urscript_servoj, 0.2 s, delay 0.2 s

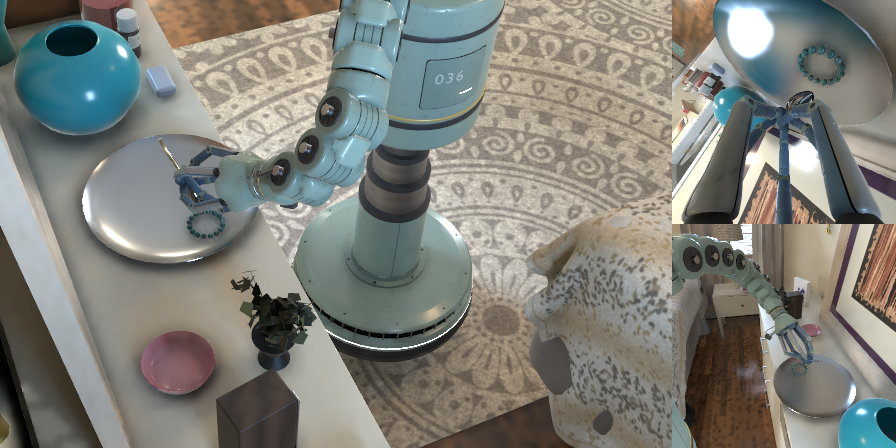R joints 62 28 -14 10 -43 29 61, 197 -536 80, -72 -38 -59, 27 -93 26, 0, tips 0 -3 189, -9 3 180, 3 4 190, -5 7 192, -8 -3 192. Torso joints 224. Camera 1287 -854 1275, -58 32 -75, 42 90 6
servoj([1.0861, 0.4872, -0.2468, 0.1730, -0.7511, 0.5125, 1.0614])
rq_move(255)
set_thumb([0.000, -0.003, 0.189])
set_index([-0.009, 0.003, 0.180])
set_middle([0.003, 0.004, 0.190])
set_ring([-0.005, 0.007, 0.192])
set_little([-0.008, -0.003, 0.192])
set_torso([0.224])

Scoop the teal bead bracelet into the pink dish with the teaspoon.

servoj([1.0841, 0.4848, -0.2729, 0.2093, -0.7725, 0.4692, 1.1272])
set_thumb([0.000, 0.009, 0.183])
set_index([0.008, -0.003, 0.189])
set_middle([0.000, 0.001, 0.188])
set_ring([0.004, -0.006, 0.185])
set_little([0.008, 0.003, 0.184])
